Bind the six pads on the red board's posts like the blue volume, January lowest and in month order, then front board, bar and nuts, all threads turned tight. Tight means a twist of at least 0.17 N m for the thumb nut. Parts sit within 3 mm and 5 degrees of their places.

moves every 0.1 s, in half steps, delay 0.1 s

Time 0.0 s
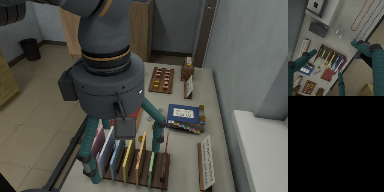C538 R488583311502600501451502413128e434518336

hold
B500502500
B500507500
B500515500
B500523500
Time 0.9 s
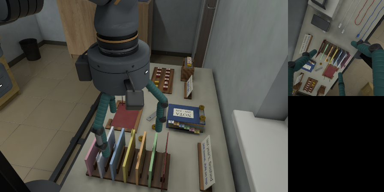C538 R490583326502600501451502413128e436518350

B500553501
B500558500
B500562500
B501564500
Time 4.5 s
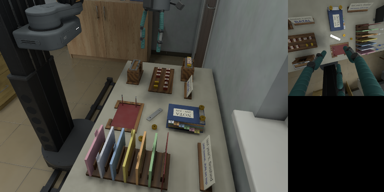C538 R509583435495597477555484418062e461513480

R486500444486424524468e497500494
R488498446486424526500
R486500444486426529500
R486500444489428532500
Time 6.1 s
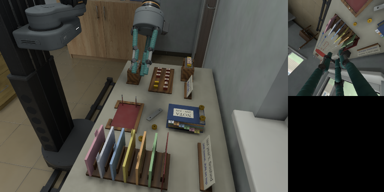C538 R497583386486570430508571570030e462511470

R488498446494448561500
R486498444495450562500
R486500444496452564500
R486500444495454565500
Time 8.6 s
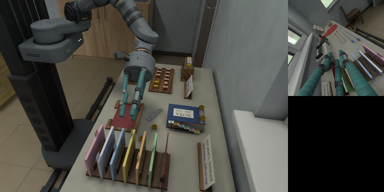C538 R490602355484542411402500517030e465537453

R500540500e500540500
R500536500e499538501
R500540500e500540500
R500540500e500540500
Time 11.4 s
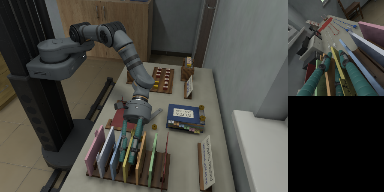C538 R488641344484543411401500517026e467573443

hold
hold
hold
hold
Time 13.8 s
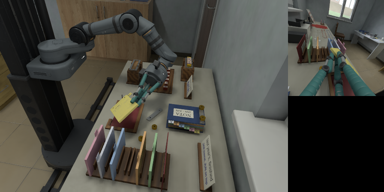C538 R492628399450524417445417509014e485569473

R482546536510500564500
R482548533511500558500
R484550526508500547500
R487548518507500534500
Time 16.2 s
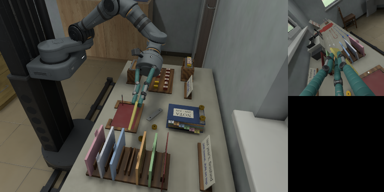C538 R495612382478544413403486517014e468550471

R487520433495500477500
R490526436497500491500
R492524445
R492520456
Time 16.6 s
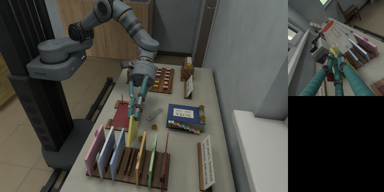C538 R492617366484544412402501518014e464553462

R495510474
hold
hold
hold
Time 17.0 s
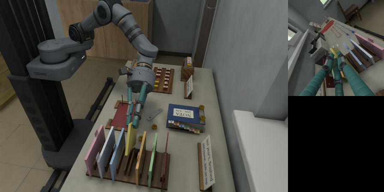C538 R492618363485544412402501518014e464554460

R499502499503500500500
R497506497
R497510494506500500500
R497512491507500499500
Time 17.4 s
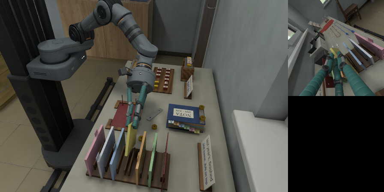C538 R491619362485546412402500518014e464554459

R499514487511500498500
R498516486511500498500
R499510490507500499500
hold
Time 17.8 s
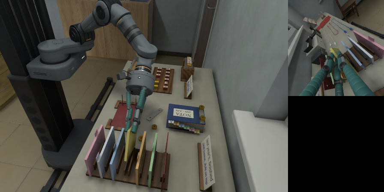C538 R491623359485552416402500518014e464553455

hold
hold
R495510483513500496500
R491522467526500495500
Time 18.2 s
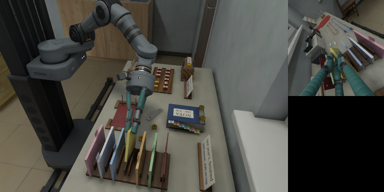C538 R491623360485554417402500518014e464553455

R490526457533500494500
R493526457534500493500
R493528460534500493500
R493528463534500493500
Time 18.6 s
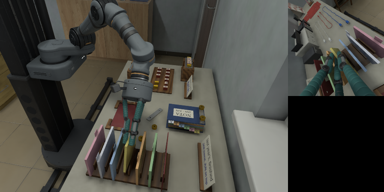C538 R489629350488575435402500519014e461550438

R494528467531500493500
R494526473527500494500
R495522480523498495500
R496518484517498495500
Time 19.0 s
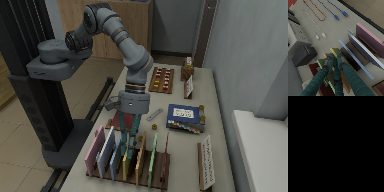C538 R488635344491587452402500518014e459553423

R499512490511500498500
R499508496507500499500
hold
hold
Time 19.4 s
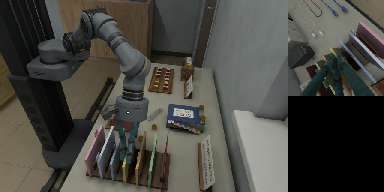C538 R488637342493590458402500518014e458554418

R500500500
hold
hold
hold
R500500500500500500516
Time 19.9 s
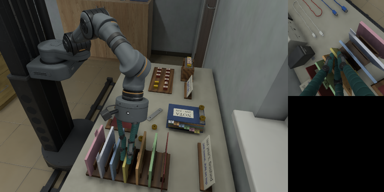C538 R488637342493590457402500518014e458554418

hold
hold
hold
hold
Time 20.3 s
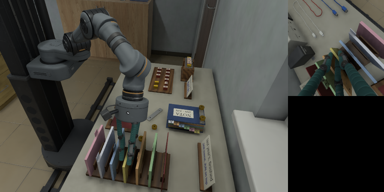C538 R488637342493590457402500518027e458554418

hold
R497502500493500501500
R497504500479500503500
R503506503463500507500
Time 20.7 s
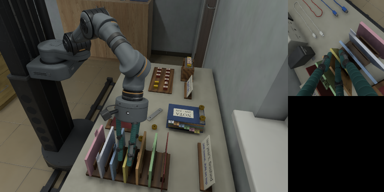C538 R487637342492589456402500518030e458554419

R504508504450500511500
R505512506444500511500e532562587
R505512506442500511500e528584580
R503508506447500511500e520588563
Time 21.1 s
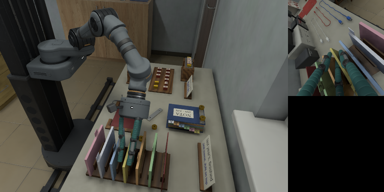C538 R488640343487565426402500518030e464564438

R504506502459500508500
R503502500472500505500
hold
hold
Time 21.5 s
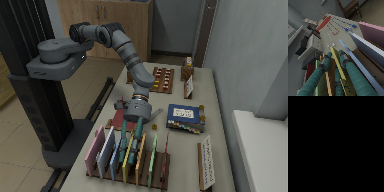C538 R488641343484543411402500517030e466576444

hold
hold
R500500500500500500470
hold
hold
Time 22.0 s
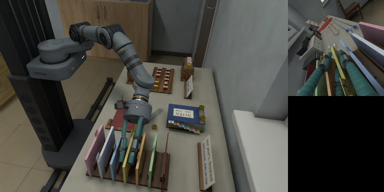C538 R488641343484542411402500518029e466576445

hold
hold
hold
hold
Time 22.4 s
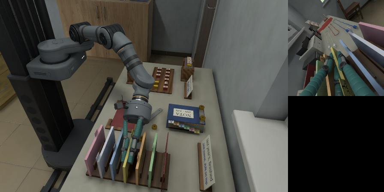C538 R488641343484543411402500518015e466576444

hold
R501488504
R501466507
R505442526
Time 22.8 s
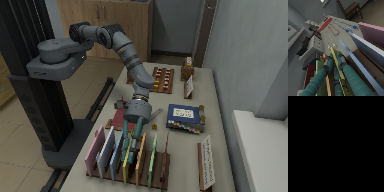C538 R488639344484543411402500518014e466573446

R510430551
R514428580
R516434602
R517440612
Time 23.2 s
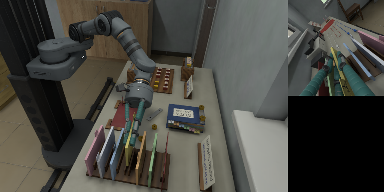C538 R490626354485543411401500517014e464563454

R519442617500502503500
R516458608502502517500
R509484595506502538500
R505510572509502554500e544520527
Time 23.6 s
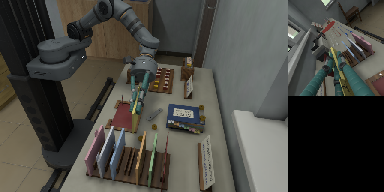C538 R494613381482542411402492516014e466552474

R498528551511502561500e552540509
R492538538512502563500e557552496
R490542534512500563500
R490542534512500563500
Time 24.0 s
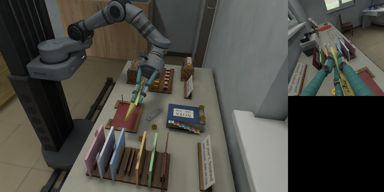C538 R493620393462537415416447515014e477562475

R489544535510500564500
R487546534509500563500
R486546535511500561500
R483548535512500563500
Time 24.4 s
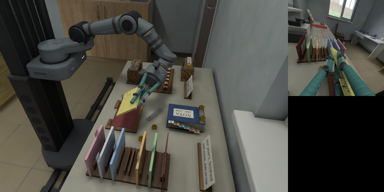C538 R491630400448521417450414509014e487577474

R480550535512500563500
R480552532509500554500
R485552525508500541500
R490542515506500524500
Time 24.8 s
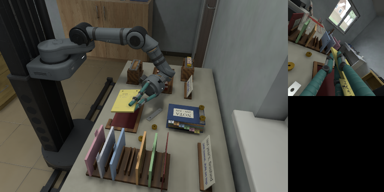C538 R487641408443503418492400502014e492595475

R494520505504500510500
hold
hold
hold
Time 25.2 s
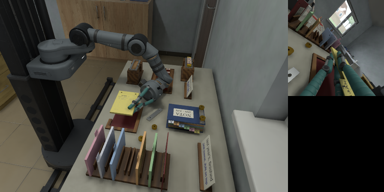C538 R486645409442501418500400500014e492598476

R501504501
R500508500501502499500
R500514500504502496500
R501520499506500495500
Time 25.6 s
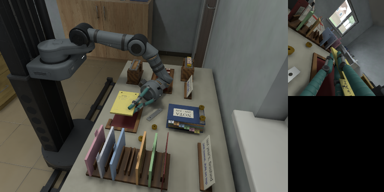C538 R486646409442502419499400499014e492599475

R501534501509498489500
R501546501513500485500e494504505
R501532501510500490500
hold
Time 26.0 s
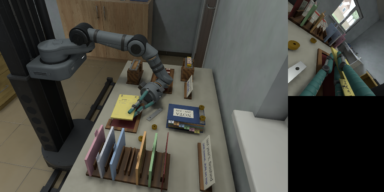C538 R486654409442512419491401492014e491600476

hold
hold
R500500500
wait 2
R500498497
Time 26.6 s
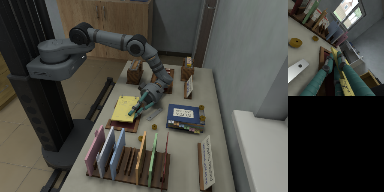C538 R486654409443513419490401491014e491599476

hold
hold
hold
R500514500504500496500
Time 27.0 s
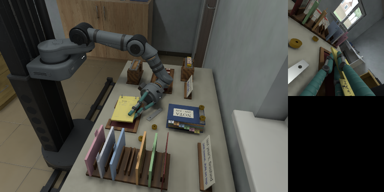C538 R486654409443513419490401491014e491599476

R500524503507500493500
R499518501
R500506500
R500500500501500499500
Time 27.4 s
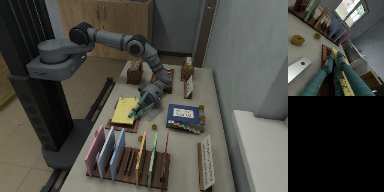C538 R486658409443517419487402488014e491599476

hold
R500500500
R500500500500500500510
R500500500500500500507
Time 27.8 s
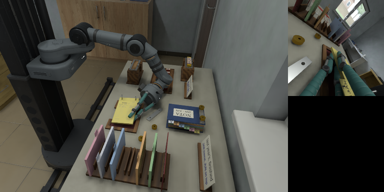C538 R486658409443518420487402487014e491599476

hold
hold
R503500500
R523500495503500497500
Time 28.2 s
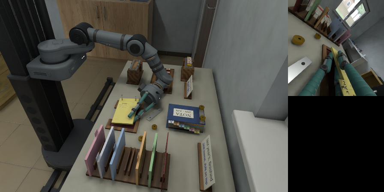C538 R486658409443518420487402487021e491599476

R546498490507500496500
R560492488513500491500
R557480488516500488500
R536444489510500488500
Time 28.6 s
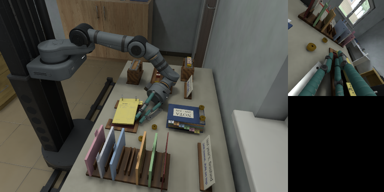C538 R497656407444528422481404479021e493598473

R510412488500502489500e493416498
R477414472492504474500e470394500
R452434452486506456500e451392494
R438452440482510446500
